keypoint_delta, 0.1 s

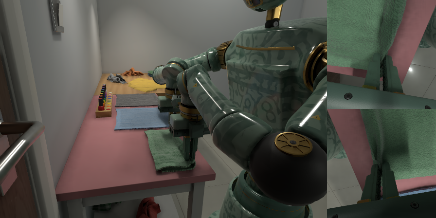R 43 304 677, 0 100 -1, -98 0 -20, 5. L 80 305 497, 0 100 0, 98 0 21, 7. Base. Camera 1132, 1 32 95, 100 -2 0

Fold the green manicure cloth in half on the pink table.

R506500502530501506469501493 L505499501530501506471501493 B500500500
